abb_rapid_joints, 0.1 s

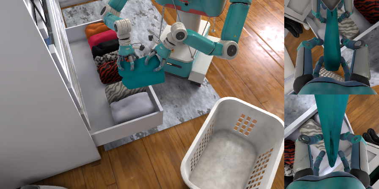R joints 63 33 -27 103 42 -93 85, 599 -137 460, 33 23 -91, 80 -59 14, 57, tips 0 -35 122, 35 0 122, 0 35 122, -35 0 122. L joints 66 18 -33 106 -147 88 -71, 566 -14 501, 40 -44 -80, -69 -72 5, 62, tips 0 39 123, 36 0 123, 0 -37 123, -39 0 123. Torso joints 35. Camera 1329 328 1398, -51 -28 -81, -43 90 -4
T_ROB_R: MoveAbsJ [62.7,33.1,-27.0,103.0,42.4,-93.1,84.8], vmax, fine, tool0;
T_ROB_R: g_MoveTo 56.7;
T_ROB_R: Set_thumb [0.0,-35.1,121.9];
T_ROB_R: Set_index [35.2,0.0,122.2];
T_ROB_R: Set_middle [0.0,35.0,121.8];
T_ROB_R: Set_ring [-35.0,0.0,121.9];
T_ROB_L: MoveAbsJ [66.4,18.2,-32.8,105.7,-146.5,88.1,-71.0], vmax, fine, tool0;
T_ROB_L: g_MoveTo 62.2;
T_ROB_L: Set_thumb [0.0,39.1,123.2];
T_ROB_L: Set_index [35.8,0.0,123.2];
T_ROB_L: Set_middle [0.0,-36.5,123.2];
T_ROB_L: Set_ring [-39.4,0.0,123.1];
Set_torso [34.6];

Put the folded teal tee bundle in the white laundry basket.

T_ROB_R: MoveAbsJ [63.4,32.7,-26.9,103.7,42.6,-94.1,85.6], vmax, fine, tool0;
T_ROB_R: g_MoveTo 56.9;
T_ROB_R: Set_thumb [0.0,-36.7,121.9];
T_ROB_R: Set_index [36.7,0.0,122.2];
T_ROB_R: Set_middle [0.0,36.5,121.8];
T_ROB_R: Set_ring [-36.1,0.0,122.0];
T_ROB_L: MoveAbsJ [66.5,18.9,-32.1,107.0,-145.7,89.2,-70.7], vmax, fine, tool0;
T_ROB_L: g_MoveTo 0.0;
T_ROB_L: Set_thumb [0.0,8.8,111.1];
T_ROB_L: Set_index [-5.6,0.0,100.6];
T_ROB_L: Set_middle [0.0,5.5,100.6];
T_ROB_L: Set_ring [3.0,0.0,102.5];
